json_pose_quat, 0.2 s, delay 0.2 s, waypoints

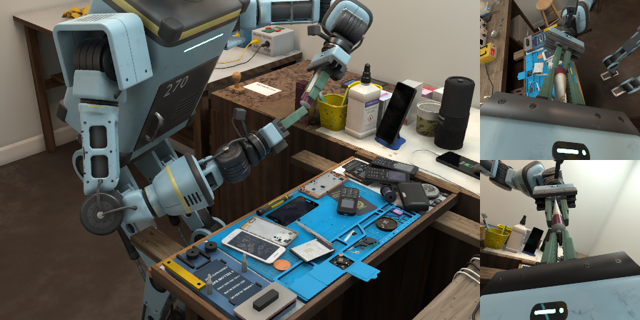R 431 8 990, 41 83 37, 60 -56 58, 11. L 437 47 1022, -12 -77 -63, -72 50 -48, 22. Base. Camera 945 -1145 1535, -45 76 -47, 86 51 0
{"right": {"position": [0.431, 0.008, 0.990], "rotation": [0.181, -0.352, -0.435, -0.809], "gripper": 0.011}, "left": {"position": [0.437, 0.047, 1.022], "rotation": [0.220, 0.335, -0.837, 0.372], "gripper": 0.022}, "base": [0.000, 0.000, 0.000]}

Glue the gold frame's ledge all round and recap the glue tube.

{"right": {"position": [0.431, 0.007, 0.990], "rotation": [0.181, -0.354, -0.436, -0.808], "gripper": 0.008}, "left": {"position": [0.436, 0.046, 1.021], "rotation": [0.232, 0.366, -0.824, 0.364], "gripper": 0.020}}
